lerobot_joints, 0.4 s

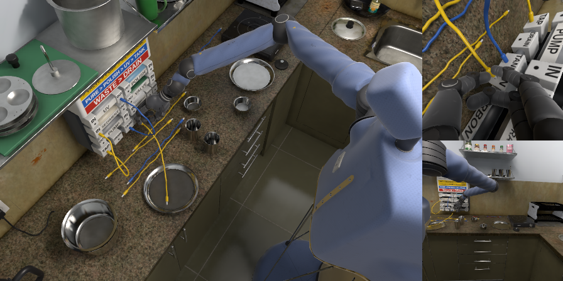R joints 73 51 -91 89 -32 -11 89, 981 -284 138, 59 35 -73, 65 34 68, 0, tips 0 -15 171, 15 5 174, -15 -26 119. Torso joints 858. Base. Camera 367 595 1502, 16 -53 -83, -95 -30 0
{"j1.pos": 73.1, "j2.pos": 51.4, "j3.pos": -90.8, "j4.pos": 89.0, "j5.pos": -31.5, "j6.pos": -11.2, "j7.pos": 89.2, "grip.pos": 0, "thumb_x.pos": 0.0, "thumb_y.pos": -14.9, "thumb_z.pos": 170.5, "index_x.pos": 15.2, "index_y.pos": 5.2, "index_z.pos": 174.5, "middle_x.pos": -15.2, "middle_y.pos": -25.7, "middle_z.pos": 119.1, "t1.pos": 858.4, "forward.pos": 0.0, "left.pos": 0.0, "turn_left.pos": 0.0}

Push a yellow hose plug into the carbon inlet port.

{"j1.pos": 71.7, "j2.pos": 52.3, "j3.pos": -91.1, "j4.pos": 91.4, "j5.pos": -26.2, "j6.pos": -16.9, "j7.pos": 87.4, "grip.pos": 0, "thumb_x.pos": 0.0, "thumb_y.pos": -3.9, "thumb_z.pos": 164.7, "index_x.pos": 15.2, "index_y.pos": -12.9, "index_z.pos": 164.4, "middle_x.pos": -15.2, "middle_y.pos": -26.0, "middle_z.pos": 119.3, "t1.pos": 858.5, "forward.pos": 0.0, "left.pos": -0.1, "turn_left.pos": 0.0}
